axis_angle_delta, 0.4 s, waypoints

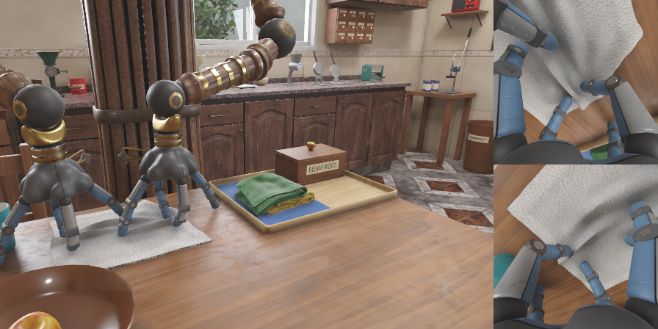R 422 -318 17, -1 3 -100, 99 17 0, 31, tips 0 -26 176, 126 0 172, 0 25 176, -126 0 172. L 426 -95 17, 0 -3 -100, -99 -17 0, 28, tips 0 25 176, 118 0 176, 0 -23 175, -125 0 173. Base. Camera 1169 -297 389, -83 46 -30, 48 87 0

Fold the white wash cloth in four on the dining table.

right position: 0.0 0.0 -0.3; rotation: 0.43 -0.84 -0.33 0.2; gripper: 2.5; thumb: 0.0 0.2 0.0; index: -0.6 0.0 0.3; middle: 0.0 -0.4 -0.1; ring: 0.5 0.0 0.3
left position: 0.1 0.0 -0.3; rotation: 0.47 -0.88 -0.10 0.3; gripper: 2.4; thumb: 0.0 -0.2 0.0; index: -0.2 0.0 0.1; middle: 0.0 0.3 -0.1; ring: 0.8 0.0 0.4
base: 0.0 0.0 0.0
